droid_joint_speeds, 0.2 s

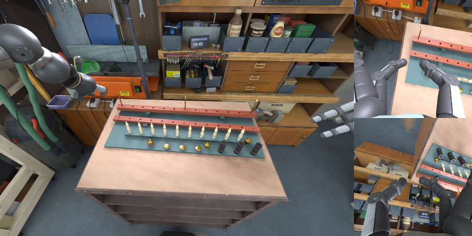R joints 14 114 -1 118 -71 18 11, 458 -476 315, 36 1 -93, -34 93 -12, 24, tips 0 -22 145, 23 103 129, 0 20 146, -23 103 129. L joints 126 63 -121 115 -65 -14 -126, 608 357 252, 57 6 -82, 10 -100 0, 24, tips 0 22 144, 23 -101 131, 0 -20 147, -23 -101 131. Torso joints 881. Base. Head 3 48. Camera 133 3 647, 67 3 -74, 5 -100 0

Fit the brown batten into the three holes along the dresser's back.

[0.76, -0.31, -0.84, 0.01, 0.12, -0.17, -0.73, 0.81, 0.000, 0.000, 0.000, 0.000, 0.000, 0.000, 0.000, 0.000, 0.000, 0.000, 0.000, 0.000, -0.01, 0.00, -0.01, 0.00, 0.01, -0.01, 0.00, 0.81, 0.000, 0.000, 0.000, 0.000, 0.000, 0.000, 0.000, 0.000, 0.000, 0.000, 0.000, 0.000, 0.006, 0.000, 0.000, 0.00, 0.00, 0.00]
